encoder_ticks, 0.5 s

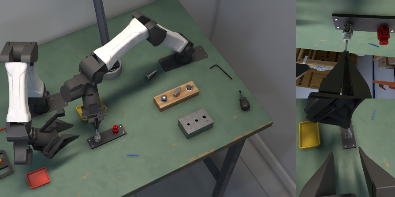R joints -23 2 127 73 46 50, 271 -234 111, 3 75 -66, 99 8 13, 50. L joints 72 40 62 59 124 58, 274 -154 84, 62 -8 -78, 14 99 1, 3. Camera 1121 -380 1582, -49 25 -83, 41 91 3
1786,2074,3493,2874,2566,2620,50,2871,2507,2749,2722,3464,2711,3

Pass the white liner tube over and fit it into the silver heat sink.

1786,2074,3493,2874,2567,2620,50,2873,2509,2761,2708,3469,2711,0
